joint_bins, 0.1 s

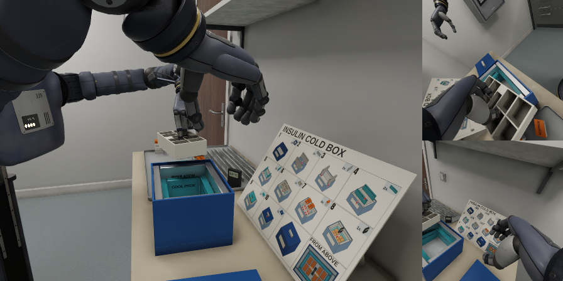R joints 93 35 -43 34 99 -89 -29, 685 -310 369, -5 47 -88, 78 57 26, 44, tips 15 17 124, 21 76 125, 4 76 125, -13 76 121, -27 79 109. L joints 97 40 -87 95 110 -63 -24, 535 72 229, 0 0 -100, -23 97 0, 12, tips 15 -29 124, 15 -66 125, 6 -45 62, -10 -43 56, -22 -42 51. Torso joints 710. Base. Camera 723 -671 435, -12 95 -27, 99 13 2

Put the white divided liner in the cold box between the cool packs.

128 128 128 128 128 128 128 115 128 128 128 128 128 128 128 128 128 128 128 128 128 128 128 125 112 132 110 132 123 114 0 128 128 128 128 128 128 128 128 128 128 128 128 128 128 128 128 128 128 128
